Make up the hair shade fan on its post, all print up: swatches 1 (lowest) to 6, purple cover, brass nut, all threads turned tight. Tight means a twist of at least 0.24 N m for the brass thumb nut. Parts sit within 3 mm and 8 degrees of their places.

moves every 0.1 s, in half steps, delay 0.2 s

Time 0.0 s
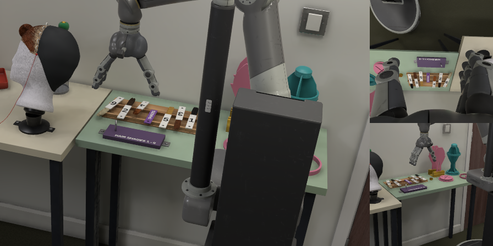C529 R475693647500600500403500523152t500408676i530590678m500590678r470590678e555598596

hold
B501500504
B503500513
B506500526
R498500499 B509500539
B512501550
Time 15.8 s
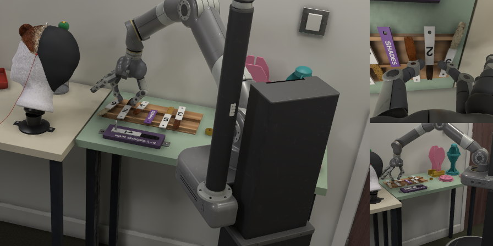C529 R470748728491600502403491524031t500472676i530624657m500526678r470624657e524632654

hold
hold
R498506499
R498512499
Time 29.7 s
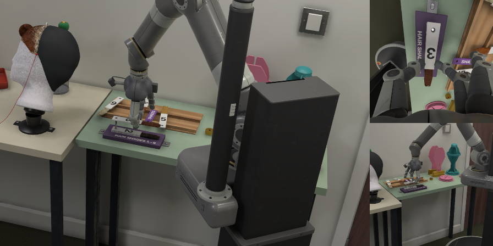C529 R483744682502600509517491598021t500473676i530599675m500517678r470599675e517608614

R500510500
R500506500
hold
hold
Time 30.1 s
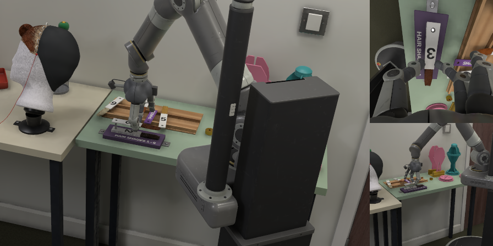C529 R483747682502600509517491598021t500473676i530599675m500517678r470599675e516608615

hold
R500504500
R500510500
R500516500
R499520497
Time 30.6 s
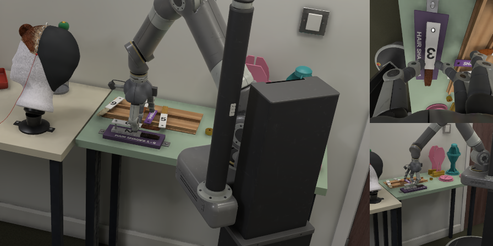C529 R483748682502600509517491598021t500473676i530599675m500517678r470599675e516609616

R501520498
R500516500t500506498m500492497
R500510500t500502499m500497499
Rt500499500m500501500
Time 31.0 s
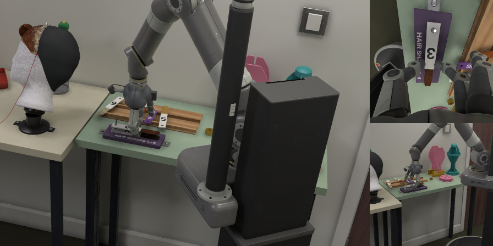C529 R483752682502600509517491598021t500473676i530599675m500517678r470599675e514611617

R500500500t500498500m500502500
Rt500497500m500503500
Rt500497500
Ri500503498m500504500r500503498
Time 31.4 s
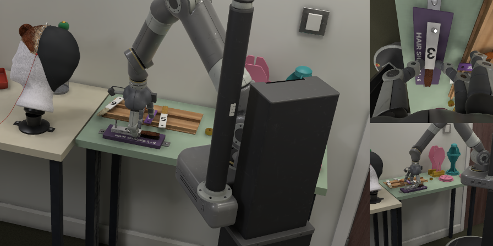C529 R483753682502600509517491598025t500471676i530599675m500519678r470599675e514611617

R500498500t500501500i500514492m500505500r500514492
R500490500t500502500i500519487m500505500r500519487
R501482503i500517488r500517488
R503472508500506500500i500510492r500510492
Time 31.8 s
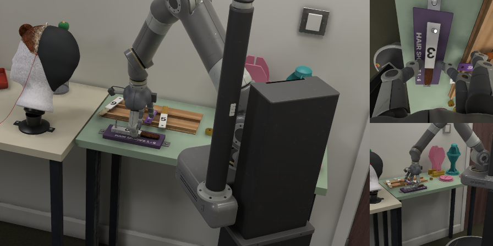C529 R483752682502600509517491598031t500470676i530608670m500524678r470608670e514611617

R502470519500514500500t500501500
R501480537500528500500i500507494r500507494
R504494554497542501500
R507500566497552501500i500503497r500503497
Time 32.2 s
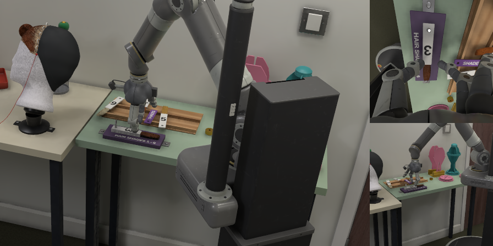C529 R483747685503600509525490596031t500471676i530621661m500526678r470621661e515610617

R506500573499556502500
R506500573499558502500
R507502571499558502500i500503497r500503497
R506502573499556502500i500504496r500504496
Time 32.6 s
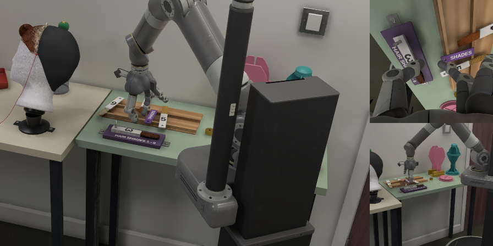C529 R484746700505600506561492579031t500472676i530622660m500526678r470622660e508618624

R506502573501556503500
R507502573502556501500i500505496r500505496
R507502571501556503500
R507502571501556503500i500503497r500503497
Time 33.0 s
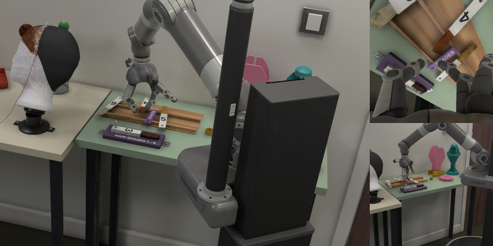C529 R486747716506600502590494544031t500472676i530622660m500526678r470622660e503629634

R507502569501554503500
R506506559501546503500
R503510547502536501500
R502514528502522501500
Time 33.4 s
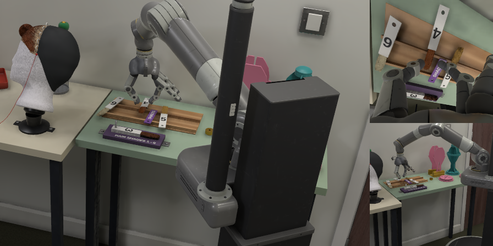C529 R487747732505600500600495503031t500472676i530625656m500526678r470625656e502641644

R502514514502510501500
R502510505
hold
R500500500500500500500
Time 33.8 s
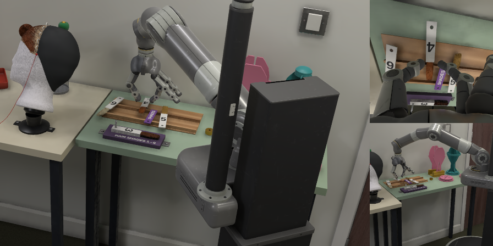C529 R487750737505600499599495488031t500472676i530625656m500526678r470625656e502646647

hold
hold
R498504499
R498510499
R498520499
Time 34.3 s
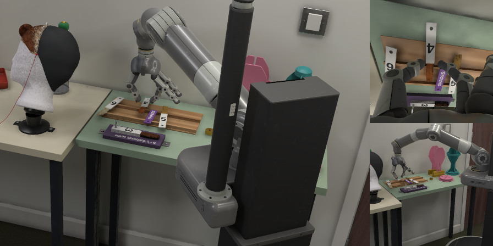C529 R487750737505600499599495487031t500472676i530625656m500526678r470625656e502646647

R498526499
R500522500
R500514500t500504500m500496500
R502508501m500495500
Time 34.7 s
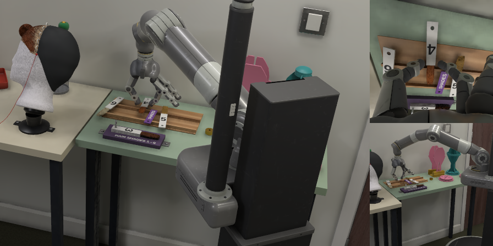C529 R487755737505600499599495488031t500472676i530625656m500526678r470625656e501648648

R502504501t500504500
R500502500t500504500m500495500
Rt500504500m500495500
Rt500501500i500499501m500497499r500499501
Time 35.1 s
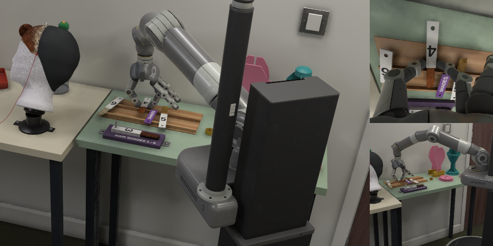C529 R487757737505600499599495488023t500475676i530625656m500522678r470625656e501649648

Rt500504498i500495504m500493497r500495504
Rt500507497i500493506m500489495r500493506
R500494500i500493506r500493506
R500486500t500508498i500492506m500489497r500492506
R500476500i500492506r500492506
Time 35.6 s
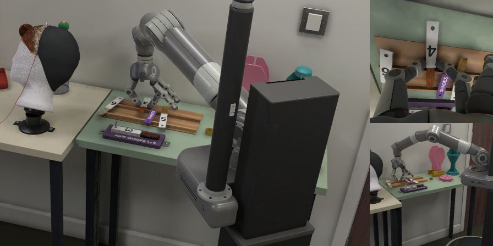C529 R487757737505600499599495488020t500476675i530620661m500520677r470620661e501648648

R501474498i500492506r500492506
R501484498t500507498i500492505m500489496r500492505
R500496500i500492505r500492505
Ri500492505r500492505
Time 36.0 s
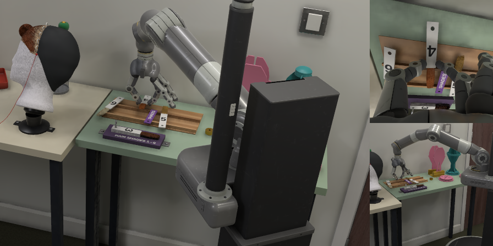C529 R487752737505600500599495488020t500477675i530611668m500520678r470611668e501646647

Ri500492505r500492505
R500498500
R500492500
R501482498500498500500
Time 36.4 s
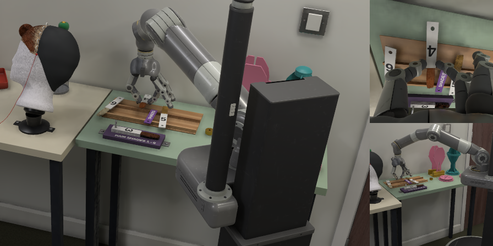C529 R487752737505600499599495488020t500477675i530601674m500520678r470601674e501646647

R500470491502494501500
R498462481502486501500
R498468461503472499500
R497480445505458498500
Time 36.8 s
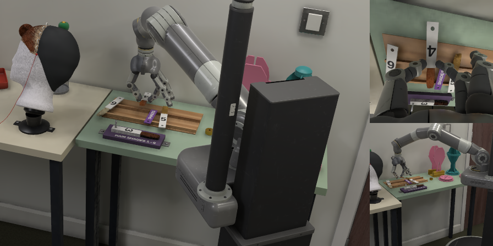C529 R487747736504600500600496491020t500477675i530599675m500520678r470599675e502641644

R496488433505450498500e501440440
R498494429504448500500
R498496429506448501500
R498496429506448501500
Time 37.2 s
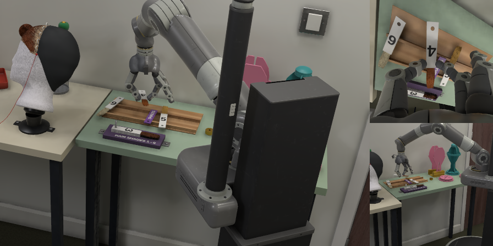C529 R486743723504600506597495524020t500477675i530599675m500520678r470599675e504627632

R498496429505448503500
R496496428504448502500
R498496429504448502500
R498496429504446505500
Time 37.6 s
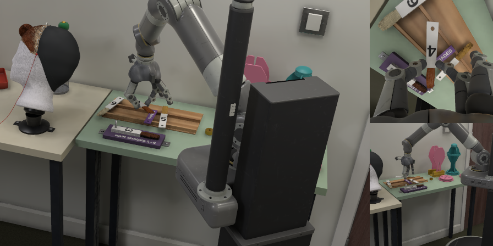C529 R485742707498599511579495561020t500477675i530599675m500520678r470599675e512615622

R499496432502448505500
R500496435502450505500
R499498441503456504500
R499500450501462503500
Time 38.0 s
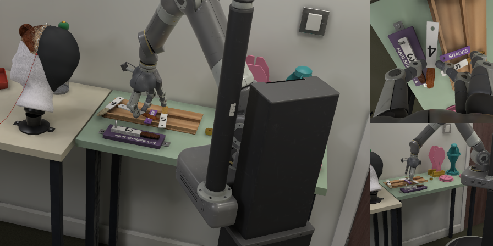C529 R485741692490599512548494587020t500477675i530599675m500520678r470599675e523605616

R498504465499472502500
R499508479499484502500
R499510488499494502500
R500512496
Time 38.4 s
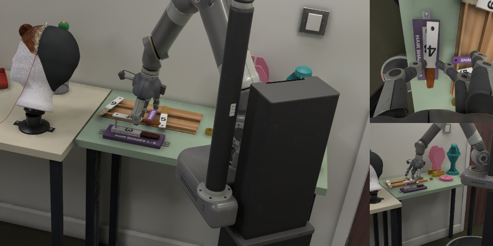C529 R484742682485598511524493597020t500477675i530599675m500520678r470599675e528602615

R500512500
R501512503
R502512501
R500510500
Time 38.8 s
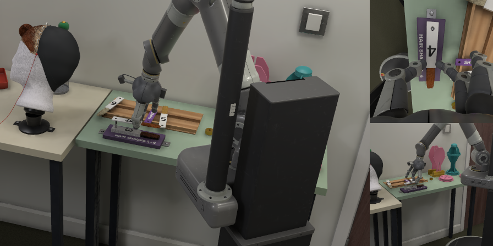C529 R484745681484598510523494597020t500477675i530599675m500520678r470599675e527603616

R500506500
hold
hold
R501504498
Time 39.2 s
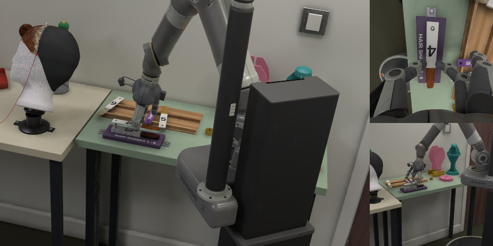C529 R484746681484598510523494597020t500477675i530599675m500520678r470599675e527604617

R499510497
R498516499
R500520500
R500518500
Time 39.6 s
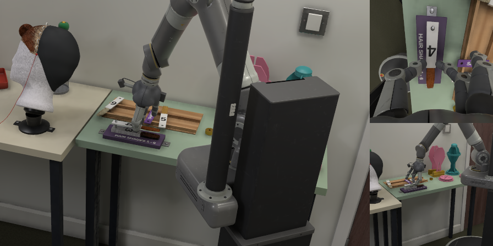C529 R484749681484598510523494597020t500477675i530599675m500520678r470599675e526605618

R502516501t500505499m500491497
R502510501t500502499m500497499
R500504500t500499500m500501500
Rt500498500m500502500
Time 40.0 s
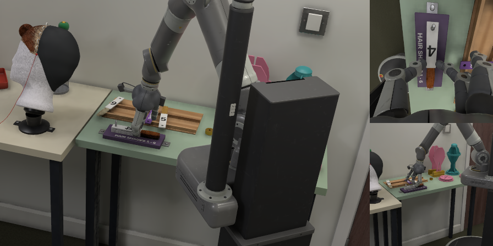C529 R484752681484598510523494597021t500476676i530599675m500520678r470599675e524606621

Rt500497500m500503500
Rt500496500m500503500
Rt500498500i500503498m500504500r500503498
Ri500514491r500514491
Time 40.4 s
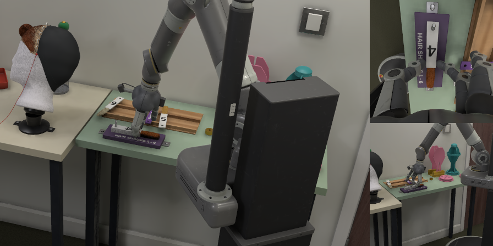C529 R484752681484598510523494597027t500473676i530599675m500524678r470599675e524606621

R500492500i500516490r500516490
R500482500500498500500t500499500i500516489r500516489
R503470504500494500500i500513490r500513490
R507466508500486500500i500509492r500509492
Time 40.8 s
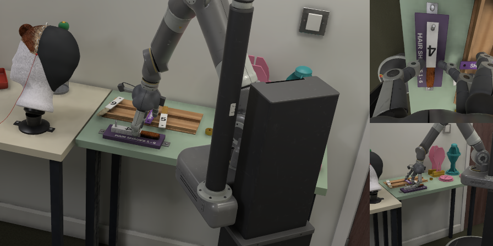C529 R484750681484598510522494597031t500472676i530614665m500526678r470614665e525605620

R514476521499472497500i500506495r500506495
R520490531501456494500
R525500535501448494500
R527502536501446494500i500501499r500501499
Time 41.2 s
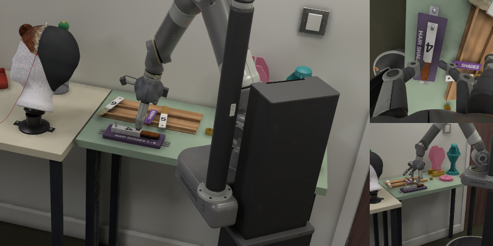C529 R487745685485599507501493600032t500471676i530624657m500527678r470624657e529604621

R527500539501446494500
R526502538503446495500
R525502535505444496500
R527500536505444496500
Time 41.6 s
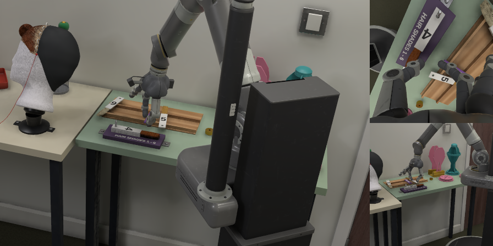C529 R493745693487599502459492591032t500471676i530625657m500527678r470625657e533607629

R526500538504446497500
R526502538504446497500
R527502536505446496500e511512523
R525500535506446496500
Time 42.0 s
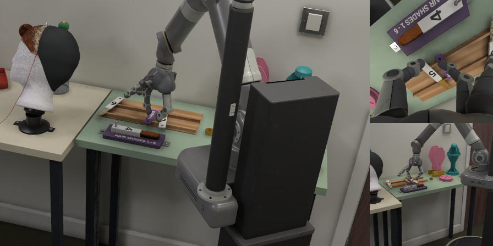C529 R499746702489599500424492565032t500471676i530625657m500527678r470625657e537609636

R525500535507444499500
R527502536505446498500
R524508532504452500500
R518512527504460500500
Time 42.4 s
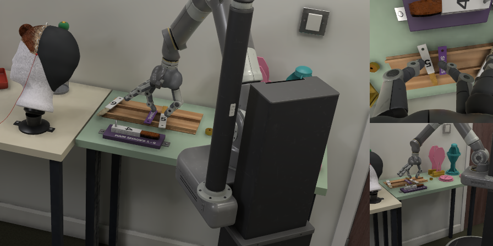C529 R504746710491600500404491527032t500471676i530625657m500527678r470625657e541612642

R511514517504474500500
R505514507502488501500
R502508501
hold
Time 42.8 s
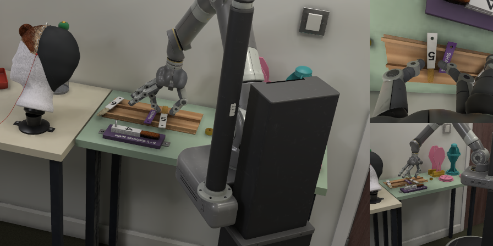C529 R507749714490600500401490506032t500471676i530625657m500527678r470625657e544614646

hold
hold
R498506499
R499514497
R499524497
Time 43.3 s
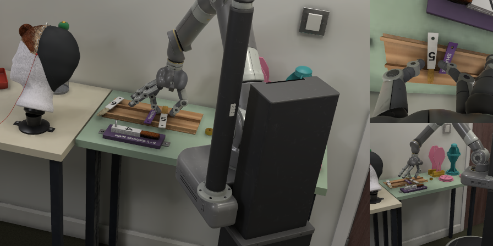C529 R507749714490600501401490506032t500471676i530625657m500527678r470625657e544615646

R499528497
R498524499
R498516499t500504500m500495500
R497508501t500505500
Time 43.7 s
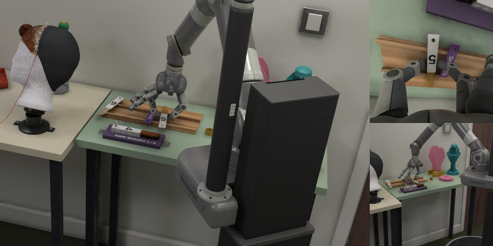C529 R507755713490600500401490506032t500471676i530625657m500527678r470625657e543617649

R496502500t500505500m500494500
Rt500505500m500494500
Rt500501500m500498500
Rt500503499i500498502m500494498r500498502
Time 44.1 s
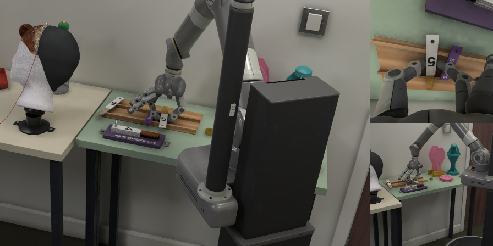C529 R506756713490600500401490506023t500475676i530625657m500522679r470625657e542618649

Rt500506498i500493506m500490496r500493506
R500498500t500508497i500493506m500488495r500493506
R500492500i500492506r500492506
R500484500t500509497i500492506m500488496r500492506
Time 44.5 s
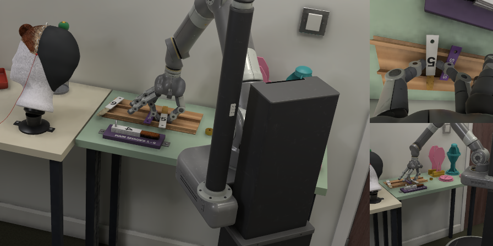C529 R506756713490600500401490506021t500476676i530620661m500520678r470620661e542618649

R500478500i500492506r500492506
R500476500i500492505r500492505
R500484500i500492505r500492505
Ri500492505r500492505
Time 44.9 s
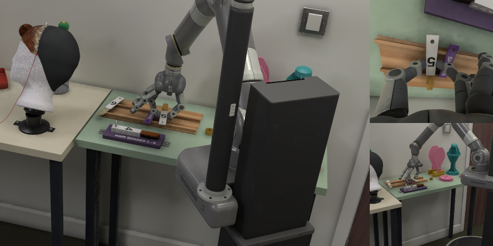C529 R506752713490600501401490506020t500476676i530610668m500520678r470610668e543615647

Ri500492505r500492505
Ri500492504r500492504
hold
R500490500i500495502r500495502
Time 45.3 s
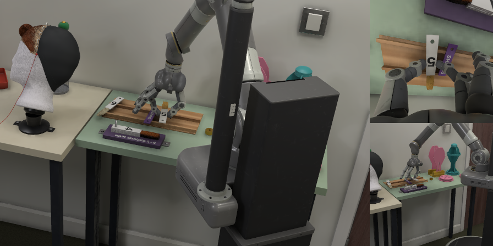C529 R506751713490600500401490506020t500476676i530601674m500520678r470601674e543615647

R500480500
R495472493500512500500
R486470484501526498500
R475476474501540498500
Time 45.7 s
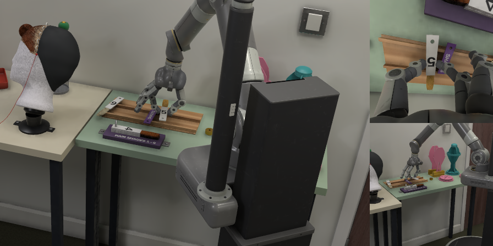C529 R506747713490600501401490510020t500476676i530596676m500520678r470596675e543613644

R468486466500552500500
R467492463500556500500
R466496465501556498500
R466496465499558497500
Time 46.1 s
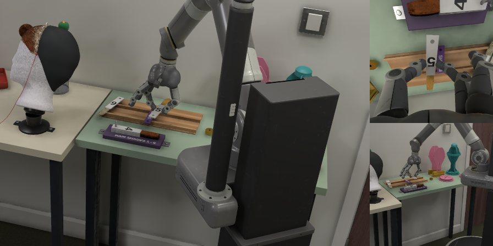C529 R500744707491600504409490540020t500476676i530596676m500520678r470596676e539610638

R466498465499558497500
R466496465500556500500
R466496465500556500500
R467496463501558498500
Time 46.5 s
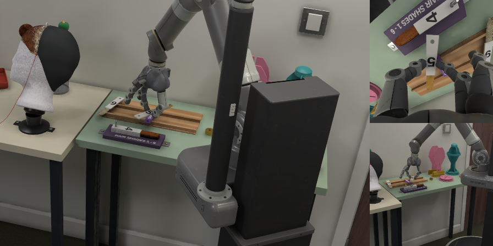C529 R492743698496600507439491579020t500476676i530596676m500520678r470596676e530608628

R466498465499558497500
R466496465498558499500e460504464
R468496466500556500500
R468498466500552500500
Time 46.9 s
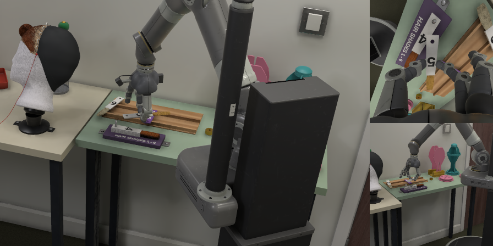C529 R486742691500600508474492596020t500476676i530596676m500520678r470596676e524608622

R471500469500550500500
R479504480498538499500
R487508486498524499500
R495512493
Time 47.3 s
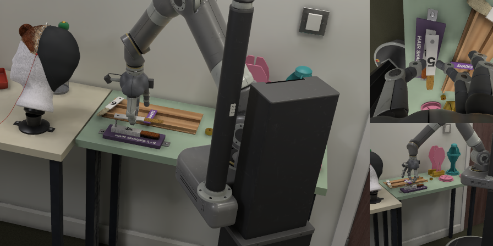C529 R479742684503600507516492598020t500476676i530596676m500520678r470596676e515609614

R498510499500502500500
R500512500
R500512500
R500512500
